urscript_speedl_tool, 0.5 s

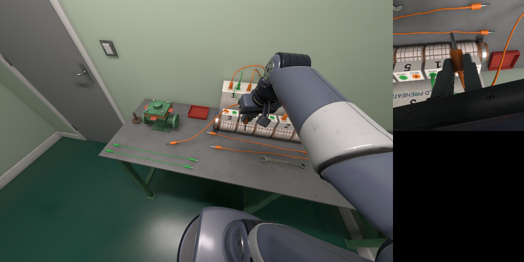R 191 337 369, -2 94 34, -100 -1 -5, 15. Base. Head 12 48. Camera 1453, 0 74 67, 100 0 0

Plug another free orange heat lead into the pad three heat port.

speedl(in_tool([-0.194, 0.021, 0.115, 0.19, -0.64, 0.29]), a=5)
rq_move(254)
set_base([0.000, 0.000, 0.000])
set_head([0.00, 0.00])
